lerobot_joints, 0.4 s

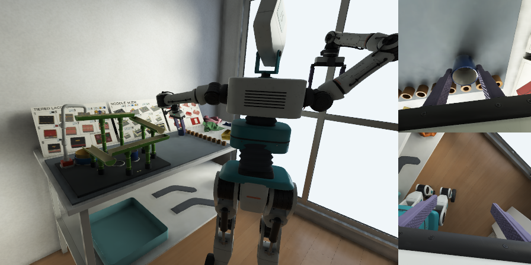R joints 6 133 27 107 -38 102 -149, 300 -323 1225, 0 0 -100, 0 -100 0, 128. L joints 34 77 -38 73 -87 69 138, 477 562 849, 29 -17 -94, 50 87 0, 56. Torso joints 364. Base. Camera -975 52 1285, 93 24 -28, 25 -97 3
{"right_j1.pos": 6.0, "right_j2.pos": 132.9, "right_j3.pos": 26.7, "right_j4.pos": 107.0, "right_j5.pos": -38.1, "right_j6.pos": 101.8, "right_j7.pos": -148.8, "right_grip.pos": 100, "left_j1.pos": 34.0, "left_j2.pos": 76.5, "left_j3.pos": -37.5, "left_j4.pos": 72.9, "left_j5.pos": -87.0, "left_j6.pos": 69.1, "left_j7.pos": 138.2, "left_grip.pos": 44, "t1.pos": 363.6, "forward.pos": 0.0, "left.pos": 0.0, "turn_left.pos": 0.0}

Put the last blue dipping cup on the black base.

{"right_j1.pos": 6.1, "right_j2.pos": 132.8, "right_j3.pos": 26.6, "right_j4.pos": 107.0, "right_j5.pos": -38.2, "right_j6.pos": 101.8, "right_j7.pos": -148.8, "right_grip.pos": 100, "left_j1.pos": 30.0, "left_j2.pos": 88.4, "left_j3.pos": -36.2, "left_j4.pos": 78.2, "left_j5.pos": -76.7, "left_j6.pos": 69.0, "left_j7.pos": 135.8, "left_grip.pos": 38, "t1.pos": 363.7, "forward.pos": 0.0, "left.pos": 0.0, "turn_left.pos": 0.0}
